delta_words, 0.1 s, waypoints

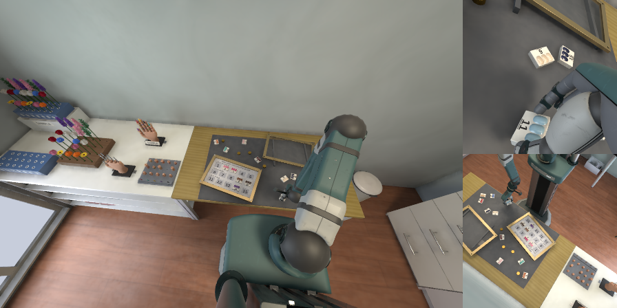R 313 911 315, -17 98 -13, 56 21 80, 25, tips 15 18 124, 15 72 126, 6 44 63. Base. Camera 967, 0 83 56, 100 0 0

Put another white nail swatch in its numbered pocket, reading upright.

R right 1 down 3 near 3 tipaway 25 cw 30 tipleft 7 close 15t500508499i501492499m500500500 B500500499
